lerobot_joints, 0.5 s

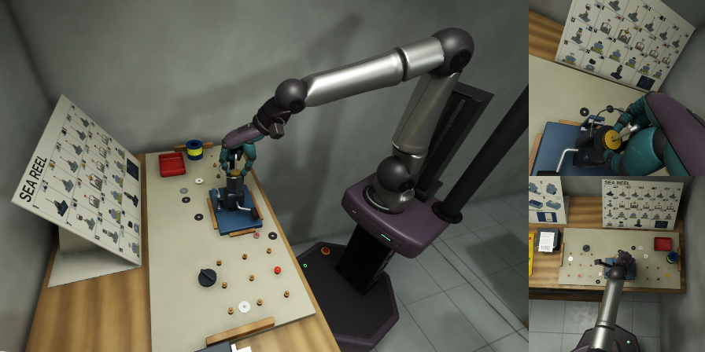R joints 28 6 0 102 -8 35 19, 490 -230 1028, 5 5 -100, 75 -66 1, 14, tips 14 27 124, 15 68 125, 7 44 65, -10 41 59, -22 40 53. Torso joints 576. Base. Camera 809 232 1484, -52 -57 -64, -79 61 9
{"j1.pos": 28.1, "j2.pos": 5.9, "j3.pos": -0.3, "j4.pos": 101.9, "j5.pos": -8.2, "j6.pos": 35.2, "j7.pos": 19.1, "grip.pos": 14, "thumb_x.pos": 13.9, "thumb_y.pos": 27.4, "thumb_z.pos": 123.7, "index_x.pos": 15.0, "index_y.pos": 68.3, "index_z.pos": 125.0, "middle_x.pos": 6.9, "middle_y.pos": 43.7, "middle_z.pos": 65.1, "ring_x.pos": -9.5, "ring_y.pos": 40.9, "ring_z.pos": 58.7, "little_x.pos": -21.9, "little_y.pos": 40.2, "little_z.pos": 53.3, "t1.pos": 576.3, "forward.pos": 0.0, "left.pos": 0.0, "turn_left.pos": 0.0}

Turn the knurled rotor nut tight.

{"j1.pos": 60.0, "j2.pos": 16.3, "j3.pos": 23.3, "j4.pos": 90.8, "j5.pos": 30.0, "j6.pos": 54.1, "j7.pos": -61.6, "grip.pos": 16, "thumb_x.pos": 14.9, "thumb_y.pos": 26.0, "thumb_z.pos": 123.7, "index_x.pos": 15.0, "index_y.pos": 68.2, "index_z.pos": 125.0, "middle_x.pos": 6.3, "middle_y.pos": 43.5, "middle_z.pos": 73.0, "ring_x.pos": -9.5, "ring_y.pos": 38.9, "ring_z.pos": 62.3, "little_x.pos": -21.7, "little_y.pos": 39.8, "little_z.pos": 57.7, "t1.pos": 575.7, "forward.pos": 0.0, "left.pos": 0.0, "turn_left.pos": 0.0}
